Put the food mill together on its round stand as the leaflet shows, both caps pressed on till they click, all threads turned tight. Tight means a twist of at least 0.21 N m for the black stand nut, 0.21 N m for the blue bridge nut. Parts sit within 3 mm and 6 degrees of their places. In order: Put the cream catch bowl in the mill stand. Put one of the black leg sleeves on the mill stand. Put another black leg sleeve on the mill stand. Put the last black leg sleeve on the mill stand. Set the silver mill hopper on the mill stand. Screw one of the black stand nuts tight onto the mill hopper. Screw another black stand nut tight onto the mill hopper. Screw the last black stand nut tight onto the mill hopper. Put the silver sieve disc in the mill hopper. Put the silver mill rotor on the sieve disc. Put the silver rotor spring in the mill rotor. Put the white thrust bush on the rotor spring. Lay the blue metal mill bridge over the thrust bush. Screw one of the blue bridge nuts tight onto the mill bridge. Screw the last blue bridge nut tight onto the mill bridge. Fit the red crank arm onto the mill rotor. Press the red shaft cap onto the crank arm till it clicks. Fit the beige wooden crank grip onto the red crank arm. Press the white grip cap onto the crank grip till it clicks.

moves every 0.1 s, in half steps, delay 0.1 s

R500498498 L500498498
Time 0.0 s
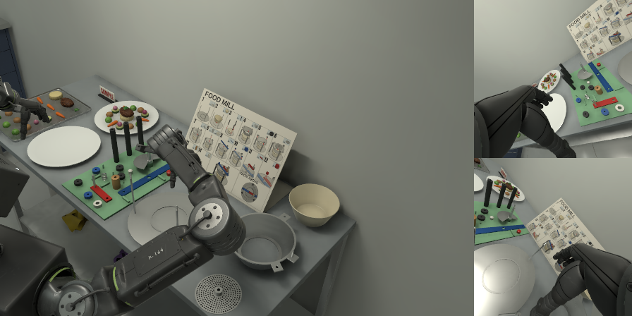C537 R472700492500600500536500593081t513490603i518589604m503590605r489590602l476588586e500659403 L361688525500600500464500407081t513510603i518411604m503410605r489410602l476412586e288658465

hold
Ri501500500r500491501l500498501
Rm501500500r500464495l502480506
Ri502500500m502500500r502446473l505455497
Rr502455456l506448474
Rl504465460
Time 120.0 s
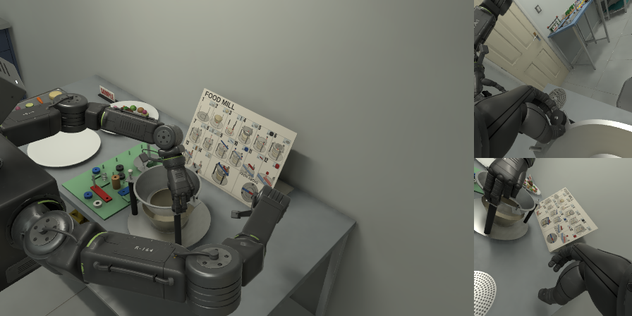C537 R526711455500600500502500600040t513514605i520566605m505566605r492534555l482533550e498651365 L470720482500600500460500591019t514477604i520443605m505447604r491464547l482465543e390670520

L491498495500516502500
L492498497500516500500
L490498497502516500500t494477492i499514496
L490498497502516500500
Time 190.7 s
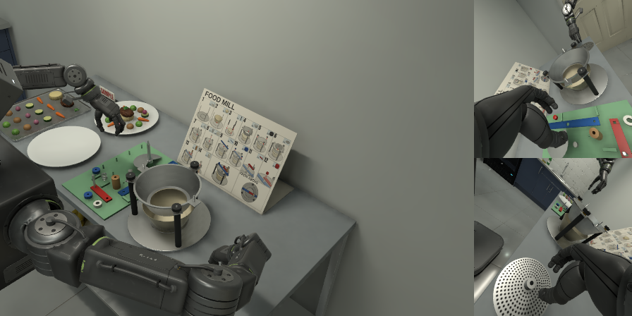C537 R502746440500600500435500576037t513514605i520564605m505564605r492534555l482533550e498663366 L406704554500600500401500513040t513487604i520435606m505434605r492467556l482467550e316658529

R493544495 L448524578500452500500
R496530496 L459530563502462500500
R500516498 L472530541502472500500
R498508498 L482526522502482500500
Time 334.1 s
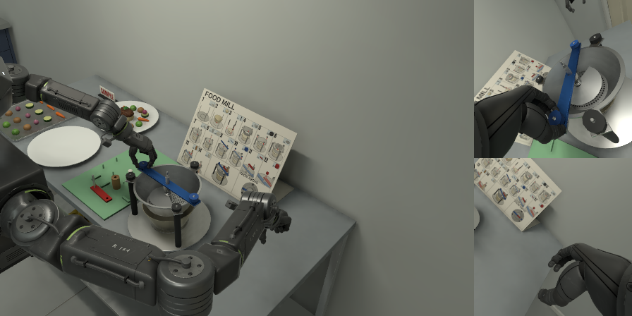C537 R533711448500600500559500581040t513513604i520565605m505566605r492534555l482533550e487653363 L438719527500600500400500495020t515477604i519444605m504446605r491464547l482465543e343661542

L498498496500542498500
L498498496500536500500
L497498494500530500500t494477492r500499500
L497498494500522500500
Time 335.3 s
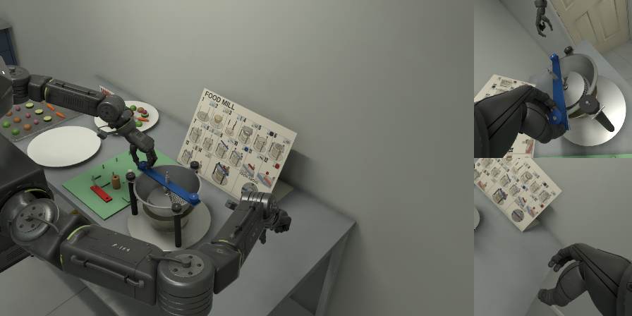C537 R533711449500600500559500581040t513513604i520565605m505566605r492534555l482533550e487653363 L438719527501600500406501533020t515477604i520443606m504446605r491464547l482465543e343662542

L497498494500516500500t491477491
L497498494500516500500
L497498494500516500500e508502499
L497498494500516502500
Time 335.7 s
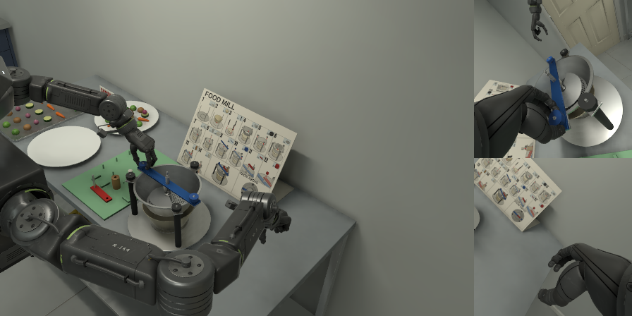C537 R533711449500600500559500581040t513513604i520565605m505566605r492534555l482533550e487653363 L438719527501600500408501540020t513477604i520443606m504446605r491464547l482465543e344663542

L497498494500516502500
L497498494500516502500
L497498494500516500500
L497498494500520500500
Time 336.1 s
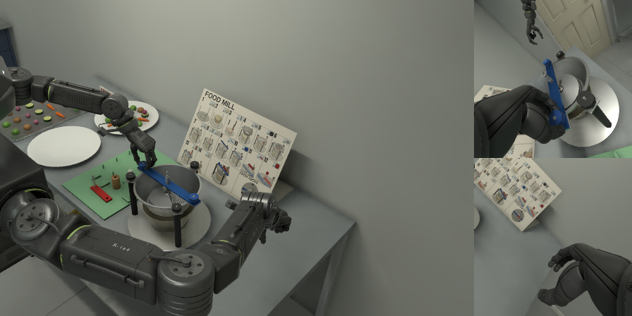C537 R533711449500600500559500581040t513513604i520565605m505566605r492534555l482533550e487653363 L438719527500600500412500547020t513477604i520443606m504446605r491464547l482465543e345663542

L497498494500528500500
L497498494500534500500
L497498494500540500500
L495498494500538500500
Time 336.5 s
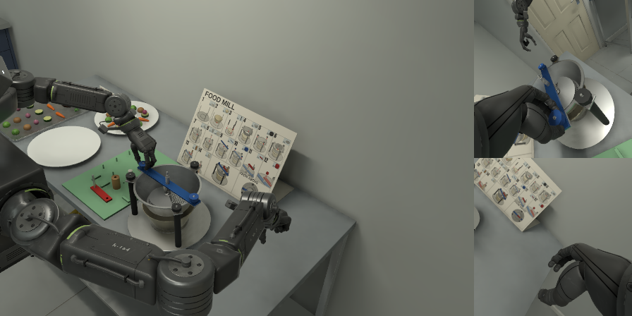C537 R533711449500600500559500581040t513513604i520565605m505566605r492534555l482533550e487653363 L438719527501600500420501560020t512477604i520443606m504446605r491464547l482465543e347665541

L495498494500532500500
L498498496500498500500
L496498496i498517495m502508497
Lt504481494i498517495
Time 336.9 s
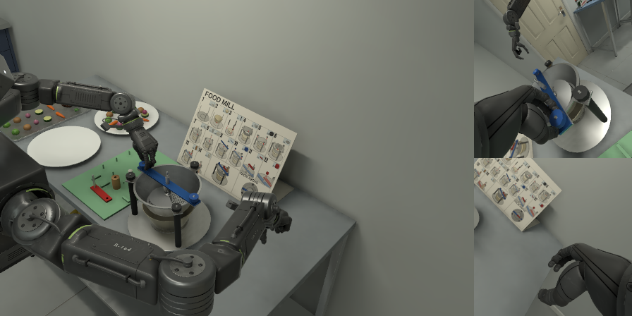C537 R533711448500600500559500581040t513513604i520565605m505566605r492534555l482533550e487653363 L439720527501600500424501565015t503473602i521444605m505449604r491464547l482465543e348666541

Lt506481494
Lt508481494i497517494
L496498498500500500500
Lt508481494i496517494
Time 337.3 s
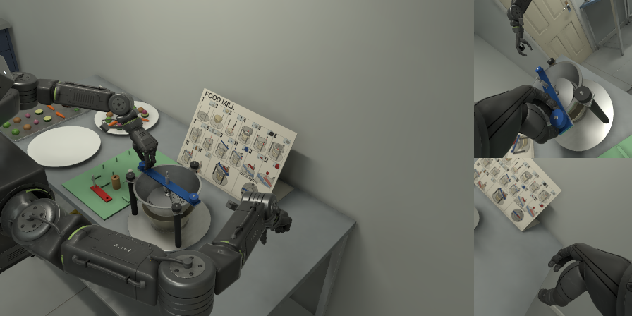C537 R533711448500600500559500581040t513513604i520565605m505566605r492534555l482533550e487653362 L439719528501600500422501563014t504473603i522445606m506449604r491464547l482465543e348666541

Lt509480494m499506498
hold
Lt510480493
L496498498500500500500
Lt512479492i495518493m500506497
hold
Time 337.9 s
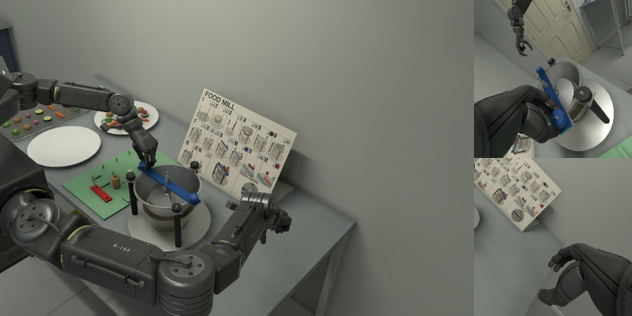C537 R533711448500600500559500581040t513513604i520565605m505566605r492534555l482533550e487653363 L439719528502600500422502563014t505473603i522445606m505449605r491464547l482465543e348666541

hold
Lt507487497i499512497m500502499
Lt500498500i501502500m500499501
Lt499501500i501499500m500498501
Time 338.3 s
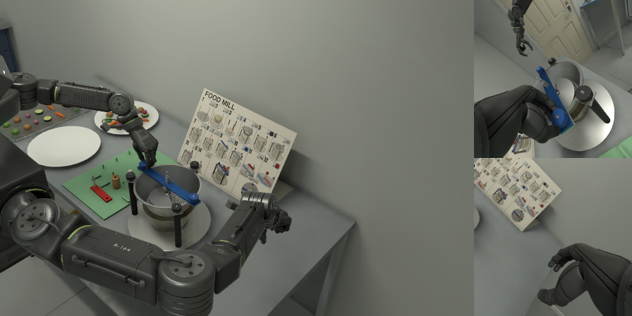C537 R533711449500600500559500581040t513513604i520565605m505566605r492534555l482533550e487653363 L439719528502600499422502563014t506474604i520444606m505451604r491464547l482465543e348666541

L494500497t499501500i501499500m500497501
Lt500502499i501498499m500496500
Lt500502500i501498500m500496500
Lt503508500i500493499m500490500r500501502l500500501
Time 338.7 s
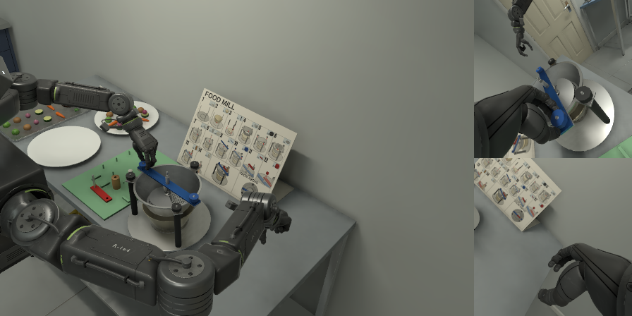C537 R533711448500600500559500581040t513513604i520565605m505566605r492534555l482533550e487653363 L439719528502600500422502563020t505476603i521442606m505447605r491464547l482465543e348667541

Lt505510501i499492500m500487500l500501503
Lt506508501i499495500m500490500r500502505l501502504
Li499499500m500496500r500501503l501501504
Lt503501500l500500503
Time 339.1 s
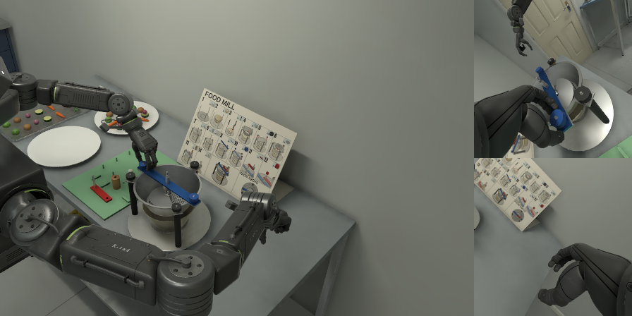C537 R533711448500600500559500581040t513513604i520565605m505566605r492534555l482533550e487653363 L439719528502600500422502563038t510485604i520435606m505435605r491465551l482467546e348667541

Lr500500502l500500502
L496494498
L494482497t501500500l500500501
L492472497500502502500r500500502l500500501
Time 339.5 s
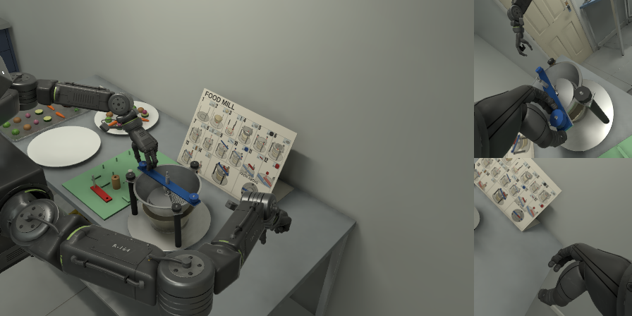C537 R533711448500600500559500581040t513513604i520565605m505566605r492534555l482533550e487653363 L439719527502600500422502563038t512486604i520436605m505435605r492466553l482467549e348666541

L494468497
L494470497
Lr500500501l501500501
hold
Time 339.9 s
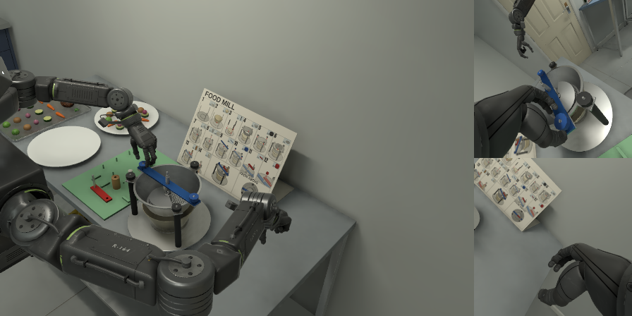C537 R533711448500600500559500581040t513513604i520565605m505566605r492534555l482533550e487653363 L438714527501600500423501564038t512486604i520436605m505435605r492466555l482467549e348664541

hold
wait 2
Lt500501501i500498501m500503500
Lt500508501i498490501m499513493
Lt500517501i495482500m499525477
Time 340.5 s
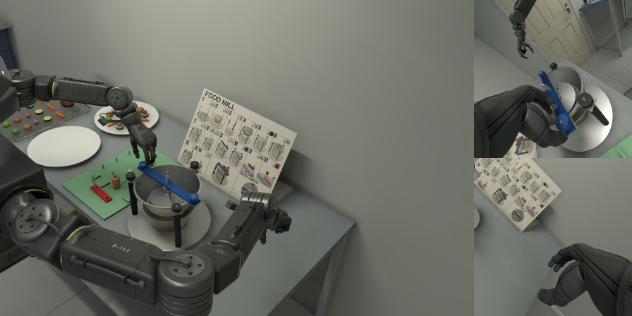C537 R533711448500600500559500581040t513513604i520565605m505566605r492534555l482533550e487653363 L438714527501600500423501564039t512488605i520433606m505440604r492466555l482467550e348664541

Lt500521499i494479498m500525467
Lt500518497i494485497m501513469
Lt500510498i498492498m501504481
Li499498499m501501492
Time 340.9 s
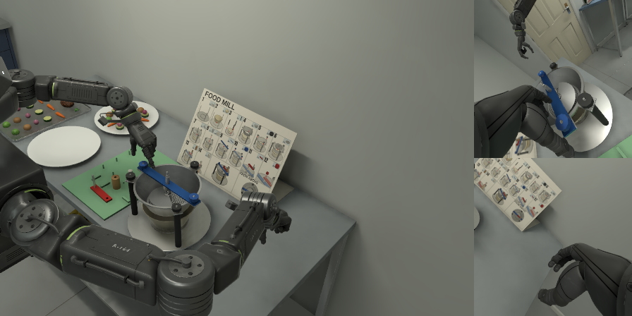C537 R533711448500600500559500581040t513513604i520565605m505566605r492534555l482533550e487653363 L438714527501600500423501564059t512509604i513413604m505463568r492466555l482467550e348664541

Lm500501495
Lt500498501i499502501
L498492500502496502500t500493501i499507501
L496484500504492504500t500490498i499513494
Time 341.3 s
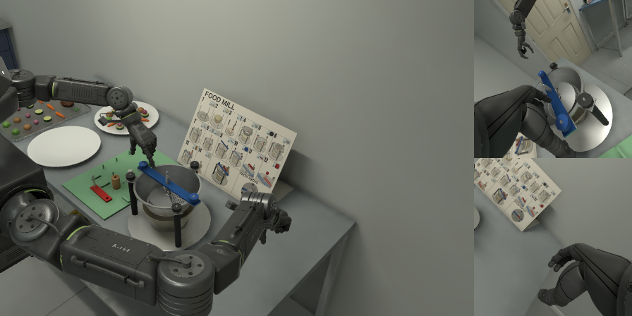C537 R533711448500600500559500581040t513513604i520565605m505566605r492534555l482533550e487653363 L438714527500600500423500563058t512509604i513414605m505464563r492466555l482467550e348664541

L492468499507482509500t500488494i500512492
L484456500510472517500i501508489
L472442501513458523500i501508489e492432501
L462438502515446526500i501510494
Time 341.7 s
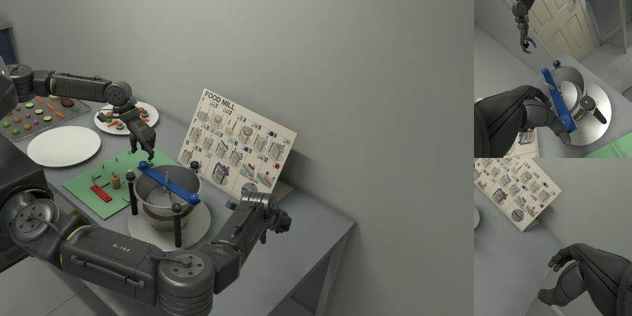C537 R533711448500600500559500581040t513513604i520565605m505566605r492534555l482533550e487653363 L436708527492600504415491552033t514491605i513429595m505464563r492466555l482467550e347658542

L452438503517434524500t499504491i500509496
L444442506516428520500t499500487i500503499
L440448507515424512500t500493491i500502500
L439452509515422506500t501491495
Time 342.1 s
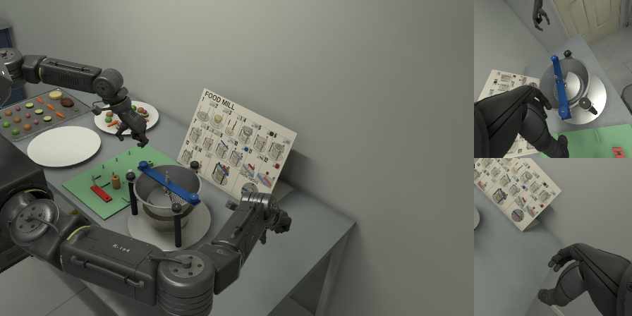C537 R533711448500600500559500581040t513513604i520565605m505566605r492534555l482533550e487653363 L428698528478597507404477517030t513492593i513437591m505464563r492466555l482467550e342646541

L436456507514422498500t500498501i501505499m500500499l500500499
L434458507511422493500t500504501i500501500l500501500
L430462508508422485500t500498498i500499500e432474490
L427466510508422479500t500498497e426470484
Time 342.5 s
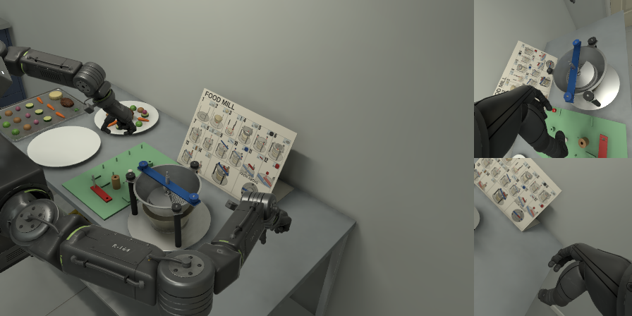C537 R533711448500600500559500581040t513513604i520565605m505566605r492534555l482533550e487653363 L418692530478597505406480473027t513490593i514439591m505464562r492466555l482467550e332641540

L425470511505428475500i500499500m500500501e419476481
L426476508503436473500t500496499
L432486506501448474500t500495499i500505499m500500499l500499499
L440498507500458478500t501500500i499500500m500499500l500499500
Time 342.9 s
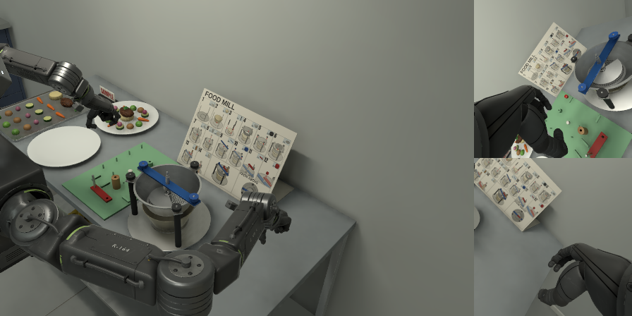C537 R533711448500600500559500581040t513513604i520565605m505566605r492534555l482533550e487653363 L407688531492600501420494440021t513484590i514438591m505464562r492466555l482468550e318639537

L456506505500468482500t501500500i500501500m500500499
L472510503499478488500i500497501m500500501
L486510500t500499500
L494506499500494496500i500499500
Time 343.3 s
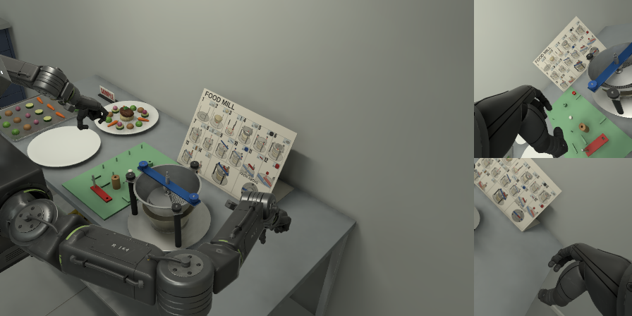C537 R533711448500600500559500581040t513513604i520565605m505566605r492534555l482533550e487653363 L402689532500600500430500429021t514484590i514438592m505463562r492466555l482467550e312643536

hold
hold
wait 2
R498504498 L498504500
R498516498e500516504 L498516500e502514500
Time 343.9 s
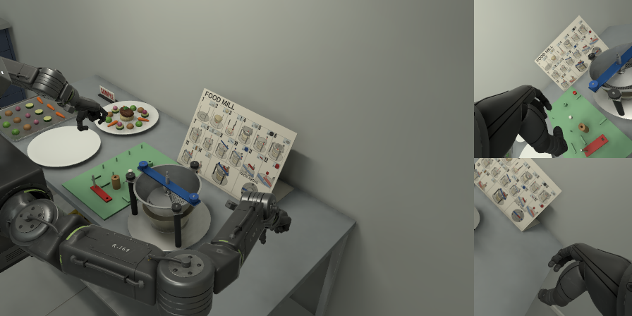C537 R533711448500600500559500581040t513513604i520565605m505566605r492534555l482533550e487653363 L402690532501600500430501428021t514484590i514438591m505463563r492466555l482467550e311643536

R498532498e500534504 L498534500e502532500
R498550500e500552504 L498550498e502550500
R498564500e502560504 L498564498e502560502
R498566500e502558504 L498566498e502560502
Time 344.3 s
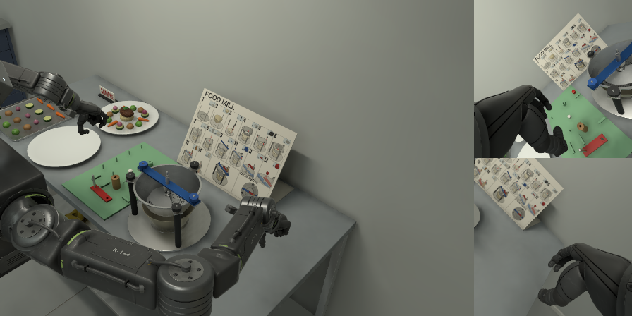C537 R533717448500600500559500581040t513513604i520565605m505566605r492534555l482533550e487660363 L402695532501600500430501428021t514484590i514438591m505463563r492466555l482467550e312649536

R498562498e502556504 L498564500e502558502
R498556498e500554502 L496558500e502554500
R496552498e500554502 L496554498e502554500
R496552498e500554502 L498554498e502556500
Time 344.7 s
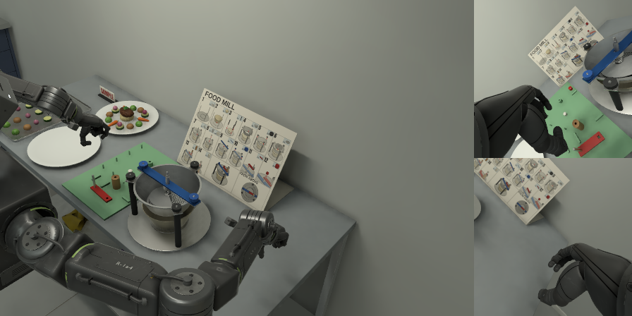C537 R533727448500600500559500581040t513513604i520565605m505566605r492534555l482533550e487669363 L402706532501600500430501428021t514484590i514438591m505463563r492466555l482467550e312659536

R498554500e500558502 L498556498e502558502
R498552500e502554504 L498552498e502554502
R498546500e500548502 L498544500e502548500
R498542498e500548502 L498542498e502548500
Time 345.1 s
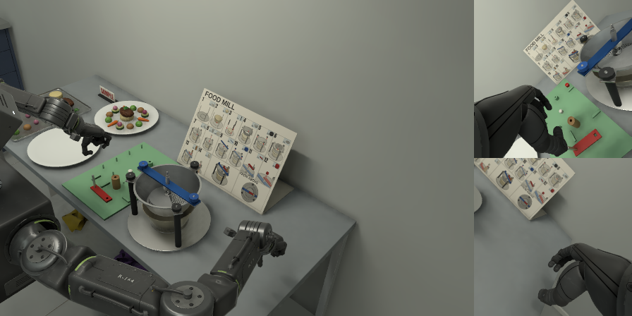C537 R533736448500600500559500581040t513513604i520565605m505566605r492534555l482533550e487677363 L402714532501600500430501428021t514484590i514438591m505463563r492466555l482467550e312667536

R498534498e500548500 L498536498e502546498
R498524498 L498526498e502534500
hold
hold
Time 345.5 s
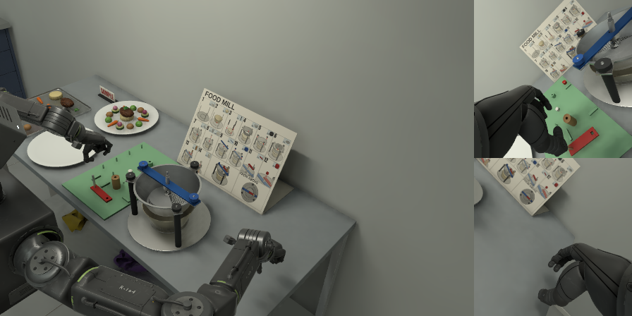C537 R533741448500600500559500581040t513513604i520565605m505566605r492534555l482533550e487683363 L402720532501600500430501428021t514484590i514438591m505463563r492466555l482467550e312673536

hold
hold
L496510500
L496524500
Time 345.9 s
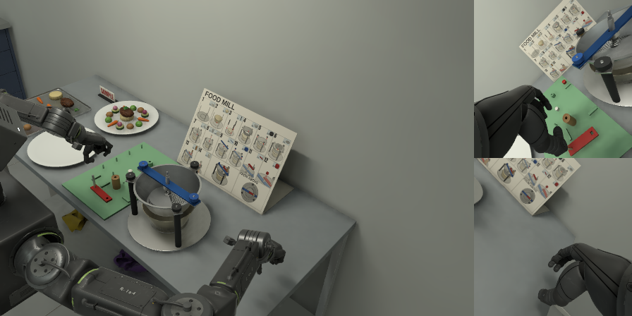C537 R533741448500600500559500581040t513513604i520565605m505566605r492534555l482533550e487683363 L402721532501600500430501428021t514484590i514438591m505463563r492466555l482467550e312673536

L496548500
L496574500
L496600500500500502500
L494618501
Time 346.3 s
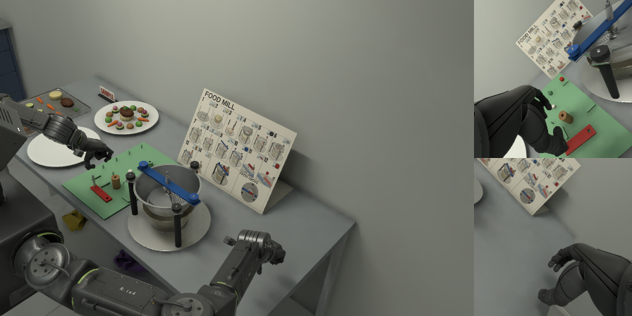C537 R533741448500600500559500581040t513513604i520565605m505566605r492534555l482533550e487683363 L402731532500600500430500428021t514484590i514438591m505463563r492466555l482467550e312678537

L494620501e517540512
Re500502500 L494610499
L496586496
L496566496
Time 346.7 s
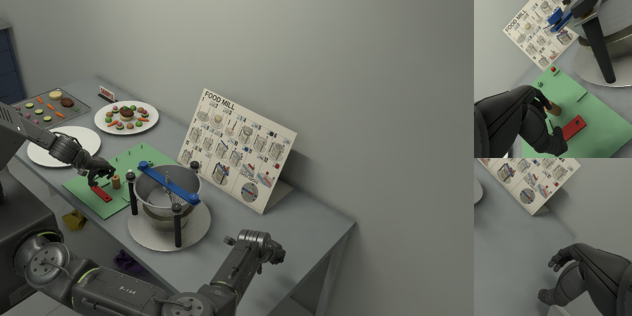C537 R533742448500600500559500581040t513513604i520565605m505566605r492534555l482533550e487683363 L401749532499600500430500428021t514484590i514438591m505463563r492466555l482467550e315684538

L498542498
L498528500
L498516500
L498510500
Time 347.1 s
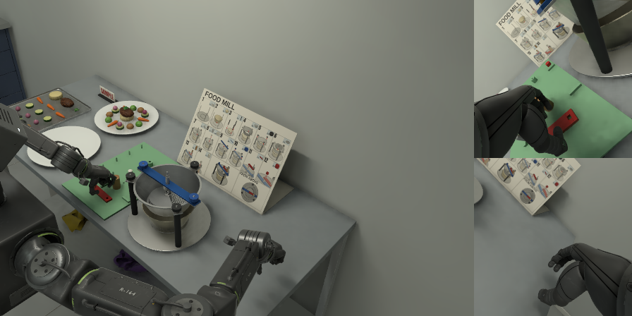C537 R533741448500600500559500581040t513513604i520565605m505566605r492534555l482533550e487684363 L401755532500600500430500428021t514484590i514438591m505463563r492466555l482467550e316687539

hold
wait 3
L498500498
L498502498
L500506498
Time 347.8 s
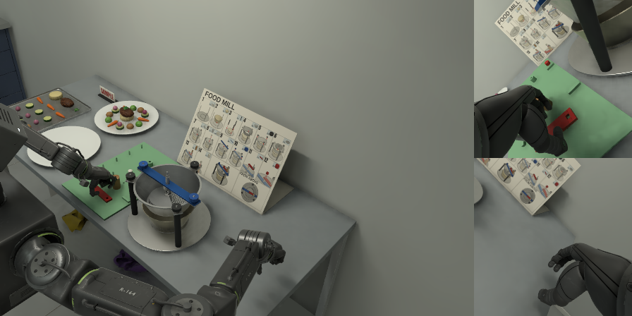C537 R533741448500600500559500581040t513513604i520565605m505566605r492534555l482533550e487684363 L401755532500600500430500428021t514484590i514438591m505463563r492466555l482467550e316688539

L500514498
L500524498498500498500e508506503
L498530498e510508503
L498532500
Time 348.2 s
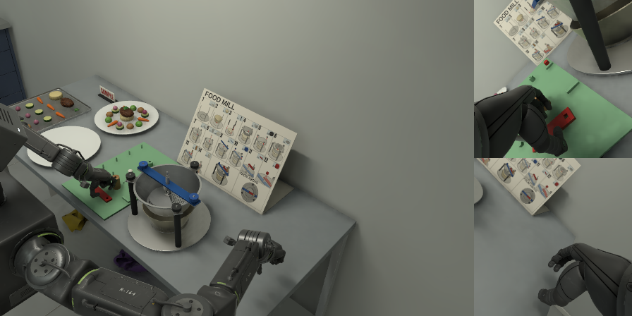C537 R533741448500600500559500581040t513513604i520565605m505566605r492534555l482533550e487684363 L401758532500600500430500428021t514484590i514438591m505463563r492466555l482467550e317688539

L498528498
L498520500
L498512498
hold
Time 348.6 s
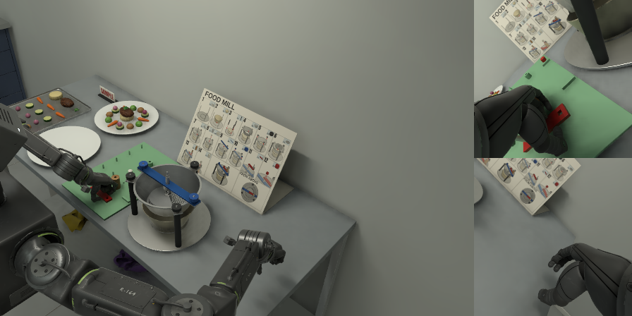C537 R533741448500600500559500581040t513513604i520565605m505566605r492534555l482533550e487684363 L401762532500600499430500428021t514484590i514438591m505463563r492466555l482467550e318690539

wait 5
Li500499501
hold
L498502500
hold
hold
Lt500497500i500502501
Lt500495500i500504501
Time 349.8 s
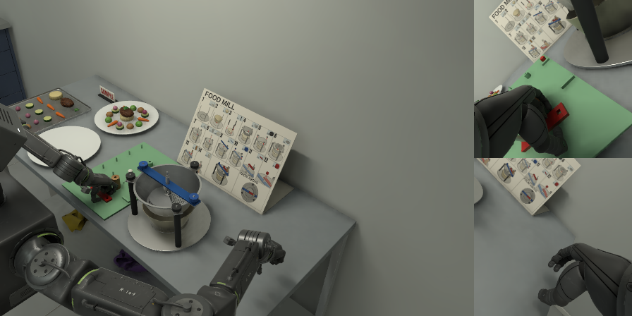C537 R533741448500600500559500581040t513513604i520565605m505566605r492534555l482533550e487684363 L401762532501600499430500428021t514484590i514438591m505463563r492466555l482467550e318690539

Li500504501
Li500504500
Lt500498500i500504500
Li500504500
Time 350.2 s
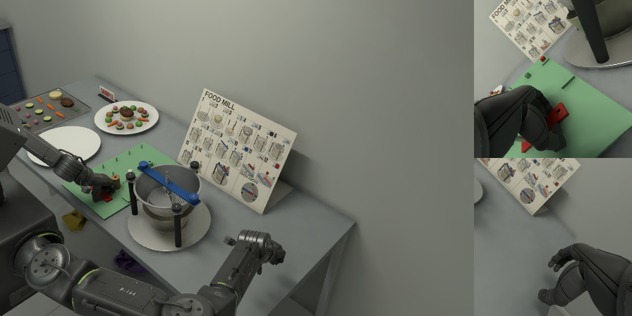C537 R533741448500600500559500581040t513513604i520565605m505566605r492534555l482533550e487684363 L401762532501600499430500428013t514479590i514442591m505463563r492466555l482467550e318690539

L498500498t500498500i500504501
L498500498t500502500i500500501
Lt500498499i500502499m500500499l500500499
Lt501494498i501505498m500500497r500500497l500500498
L498502498t501492497i501507497l501500498
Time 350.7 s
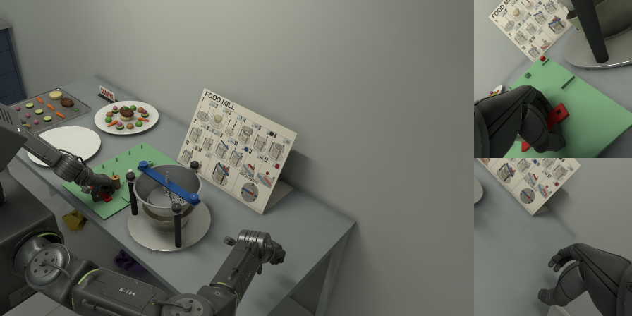C537 R533741448500600500559500581040t513513604i520565605m505566605r492534555l482533550e487684363 L401762532500600499430500428012t514479590i515444591m505463562r492466555l482467550e318690539

Lm500500497l501500498
Lt501492498i501508498m500500497r500500498l501499498
Lr500500498
Lm500500497r500500498l500500498
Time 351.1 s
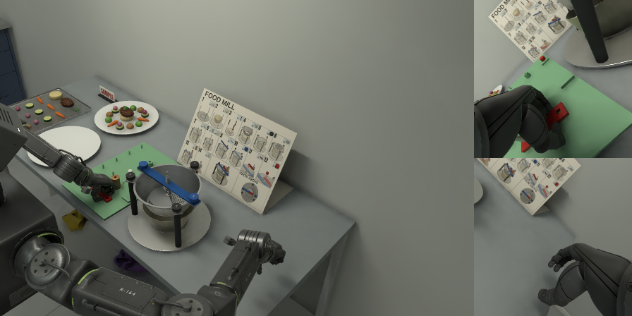C537 R533741448500600500559500581040t513513604i520565605m505566605r492534555l482533550e487684363 L401763532500600499430500428011t514477590i515445591m505463558r492466552l482466547e318690539

Lr500500498l500500498
hold
Lm500500498r500500498l500500498
hold
L498496500
L498486498m500499498r500499499l500499499
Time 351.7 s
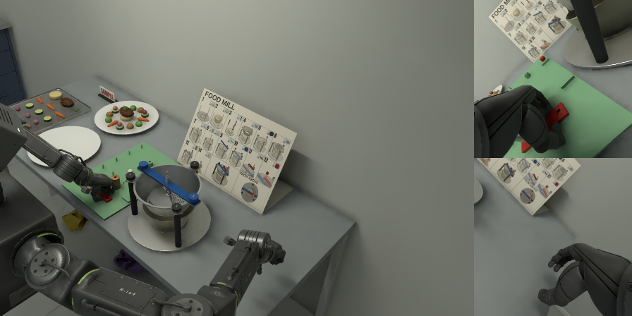C537 R533741448500600500559500581040t513513604i520565605m505566605r492534555l482533550e487684363 L401762532500600499430500428011t514477590i515445591m505463554r492466549l482466544e318690539

L498466498500504500500
L500438498500510500500
L504410498500518500500
L513388494500526500500r500499499e479448490
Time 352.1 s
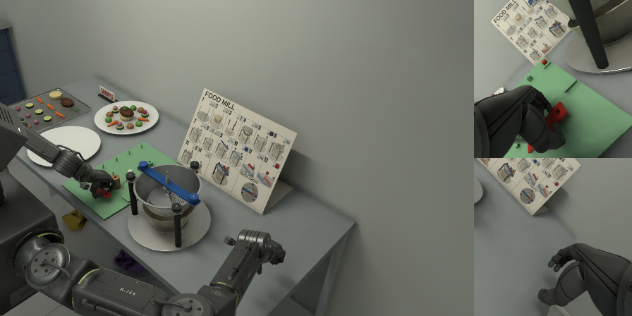C537 R533741448500600500559500581040t513513604i520565605m505566605r492534555l482533550e487684363 L402755532500600499427500431011t514477591i514445591m505462553r492465548l482465543e315687539

L525374491500532500500e489442491
L537370486500538500500e503436494
L550372480500542500500
L562378477500544500500
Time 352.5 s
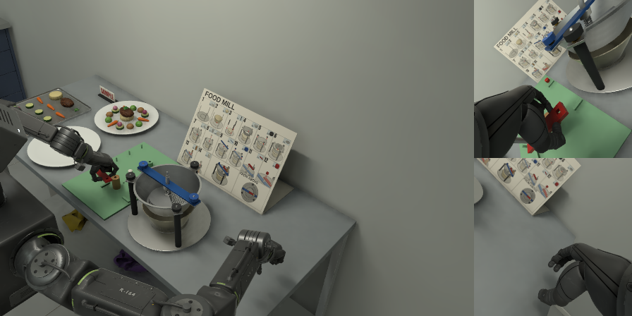C537 R533741448500600500559500581040t513513604i520565605m505566605r492534555l482533550e487684363 L407735530500600499416500446011t514477591i514445591m505462553r492464547l482465543e315677538

L575388471500546498500
L585396468500546498500
L595406465500546498500
L602416462500548498500
